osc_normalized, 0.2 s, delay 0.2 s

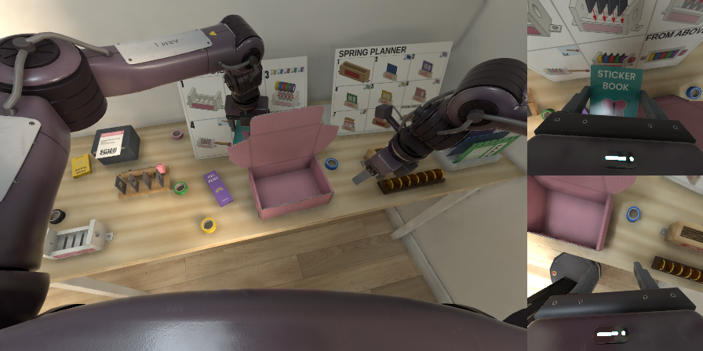R 445 -268 177, 20 14 -97, 56 -83 0, 67. L 623 41 161, 24 -1 -97, -5 -100 0, 89. Base. Head 0 56. Camera 128 -2 639, 56 0 -83, 0 -100 0

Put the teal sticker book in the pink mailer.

[0.001, 0.002, 0.000, 0.000, 0.000, 0.000, -0.22, 0.001, 0.002, -0.001, 0.000, 0.000, 0.000, -0.47, -0.018, -0.017, -0.003, 0.000, 0.000]
